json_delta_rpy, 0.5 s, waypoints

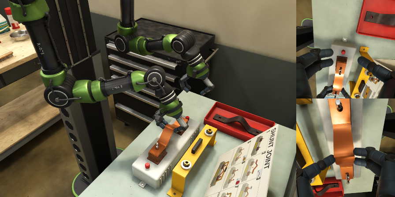R 426 -12 1002, -2 1 -100, -100 0 2, 34, tips 0 -28 129, 12 23 130, -12 23 130. L 429 192 1058, 0 0 -100, 100 9 0, 48, tips 0 33 130, 12 -32 131, -12 -32 131. Base. Camera 755 -584 1683, -47 63 -62, 81 58 -2

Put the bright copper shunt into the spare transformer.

{"right": {"position": {"x": 0.0, "y": 0.3, "z": -1.1}, "rotation": {"roll": 0.0, "pitch": -0.1, "yaw": 0.0}, "grip": 0.36, "thumb": {"thumb_x": 0.0, "thumb_y": -6.0, "thumb_z": 2.3}, "index": {"index_x": 0.0, "index_y": 5.7, "index_z": 0.2}, "middle": {"middle_x": 0.0, "middle_y": 5.7, "middle_z": 0.2}}, "left": {"position": {"x": -0.2, "y": 0.0, "z": 0.1}, "thumb": {"thumb_x": 0.0, "thumb_y": 0.2, "thumb_z": 0.0}, "index": {"index_x": 0.0, "index_y": -0.2, "index_z": 0.0}, "middle": {"middle_x": 0.0, "middle_y": -0.2, "middle_z": 0.0}}, "base": {"forward": 0.0, "left": -0.1, "turn_left": 0.0}}
